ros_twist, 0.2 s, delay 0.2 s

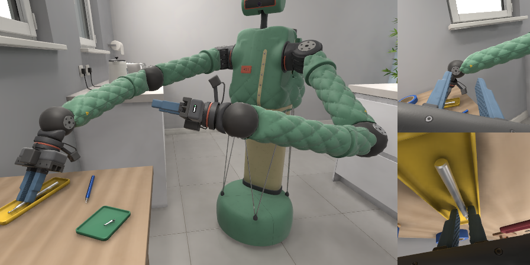R 1217 -133 21, 60 24 -76, -36 93 0, 15. L 942 80 229, 35 -93 12, -84 -37 -40, 40. Camera 1354 505 348, -77 -56 -31, -59 81 -1

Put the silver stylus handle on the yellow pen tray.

right_twist: {linear: {x: -0.024, y: -0.010, z: 0.039}, angular: {x: 0.00, y: 0.00, z: 0.00}}
right_gripper: {position: 0.015}
left_twist: {linear: {x: 0.000, y: 0.000, z: 0.000}, angular: {x: 0.00, y: 0.00, z: 0.00}}
left_gripper: {position: 0.040}
